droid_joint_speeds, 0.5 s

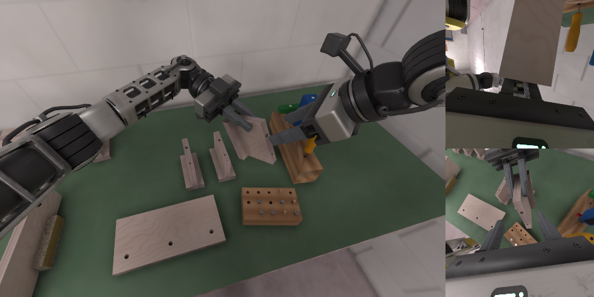R joints 102 67 -99 135 -96 49 17, 388 -118 277, 37 53 -76, 82 -57 0, 64. L joints 65 11 -64 54 -46 91 83, 437 -59 247, -60 -76 -24, 76 -64 13, 17. Torso joints 467. Base. Head 0 50. Camera 117 1 535, 64 1 -77, 1 -100 0

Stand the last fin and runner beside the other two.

[0.00, 0.00, 0.00, 0.00, 0.00, 0.00, 0.00, 0.42, -0.15, 0.06, 0.13, 0.10, 0.28, -0.07, 0.24, 1.00, 0.000, 0.000, 0.000, 0.000, 0.00, 0.00]
